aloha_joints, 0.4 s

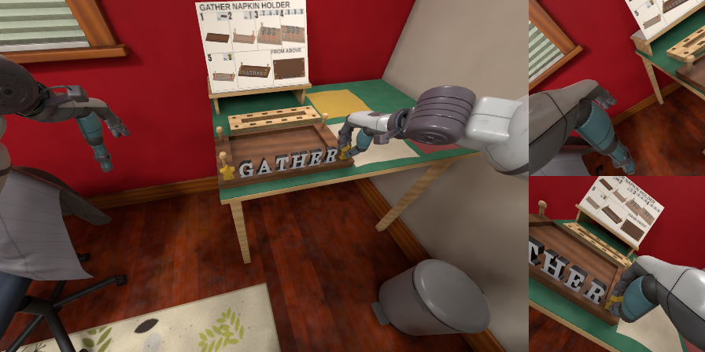R joints 92 88 -62 133 46 -54 57, 644 -375 72, 19 1 -98, 98 4 19, 10, tips 21 43 153, 29 73 155, 6 73 154. L joints 82 49 -27 120 48 -98 40, 730 279 135, 0 0 -100, -100 0 0, 119, tips 22 14 152, 30 -130 154, 6 -130 154. Torso joints 271. Base. Camera 257 -18 458, 65 -15 -75, -23 -97 0
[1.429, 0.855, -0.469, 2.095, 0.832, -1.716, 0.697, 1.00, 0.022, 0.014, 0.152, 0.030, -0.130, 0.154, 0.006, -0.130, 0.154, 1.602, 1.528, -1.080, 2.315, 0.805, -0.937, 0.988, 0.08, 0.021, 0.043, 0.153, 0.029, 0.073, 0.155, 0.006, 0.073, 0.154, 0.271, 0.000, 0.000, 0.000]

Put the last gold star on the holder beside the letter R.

[1.429, 0.855, -0.469, 2.095, 0.832, -1.715, 0.696, 1.00, 0.022, 0.014, 0.152, 0.030, -0.130, 0.154, 0.006, -0.130, 0.154, 1.595, 1.527, -1.084, 2.314, 0.792, -0.933, 0.995, 0.00, 0.022, 0.051, 0.151, 0.030, 0.069, 0.153, 0.006, 0.071, 0.153, 0.271, 0.000, 0.000, 0.000]
